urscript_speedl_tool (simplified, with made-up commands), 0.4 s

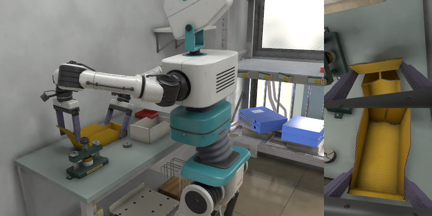R -277 597 1394, -32 87 -38, -76 0 64, 115. L -431 522 1210, 0 100 -1, -77 0 64, 106. Base. Camera 1476, -1 32 95, 100 4 0

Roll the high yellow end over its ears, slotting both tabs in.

right: speedl(in_tool([0.000, 0.000, 0.000, 0.00, 0.00, 0.00]), a=5)
right: rq_move(36)
left: speedl(in_tool([-0.062, 0.001, -0.018, 0.00, 0.00, 0.00]), a=5)
left: rq_move(54)
set_base([0.000, 0.000, 0.000])
